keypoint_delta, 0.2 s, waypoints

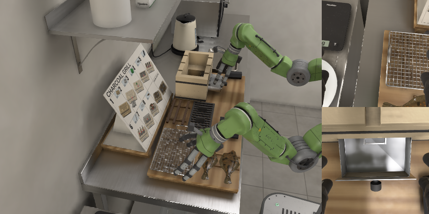R 277 844 1299, -31 95 8, 23 0 97, 123, tips 18 -70 147, 18 69 147, -18 70 147, -18 -70 147. L 60 779 701, -64 76 11, 16 -1 99, 126, tips 18 74 147, 18 -74 147, -18 -74 147, -18 74 147. Base. Camera 1866, -1 62 78, 100 2 0

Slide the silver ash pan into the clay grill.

R543514491510501519498503477t500512500i500489500m500488500r500512500 L502500498499498503498501503r500500500
